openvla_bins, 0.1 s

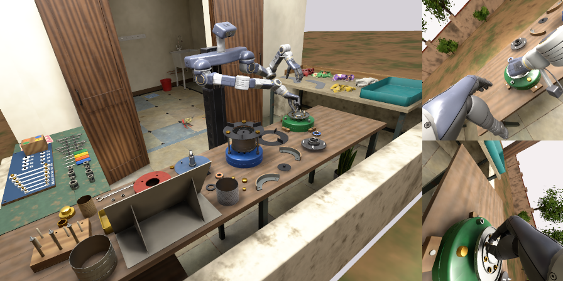R 622 -226 1738, 20 98 0, 98 -20 1, 0, tips 16 37 125, 16 56 127, 7 44 68, -10 41 61, -22 41 55. L 626 -477 1821, 9 88 47, -49 -37 79, 96, tips 15 12 123, 21 -106 124, 4 -106 125, -13 -107 122, -28 -104 102. Base. Camera 782, -9 -88 -47

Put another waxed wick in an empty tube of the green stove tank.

128 128 128 128 128 128 6 128 127 128 128 129 128 128 128 128 128 128 128 128 128 128 128 128 128 128 128 128 255 128 128 128 128 128 128 128 128 128 128 128 128 128 128 128 128 128 128
